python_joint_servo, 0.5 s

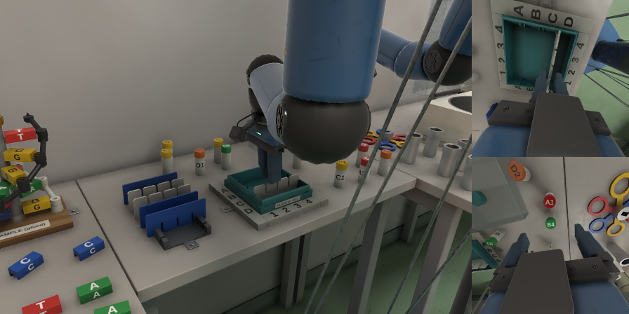R joints 14 8 92 0 -100 -14, 477 -313 124, 0 0 -100, 0 -100 0, 94. L joints -27 -10 104 6 -89 -63, 339 55 78, 1 -13 -99, -100 0 -1, 18. Torso joints 819. Base. Camera -217 525 452, 75 -51 -42, -55 -84 3
right.servo_j([0.241, 0.148, 1.597, 0.000, -1.745, -0.241])
right.gripper.move(0.094)
left.servo_j([-0.472, -0.183, 1.807, 0.112, -1.561, -1.099])
left.gripper.move(0.018)
torso.move(0.819)
base.move(0.000, 0.000, 0.000)

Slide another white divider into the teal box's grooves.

right.servo_j([0.241, 0.148, 1.596, 0.000, -1.745, -0.241])
left.servo_j([-0.123, -0.152, 1.857, 0.065, -1.692, -1.441])
left.gripper.move(0.040)
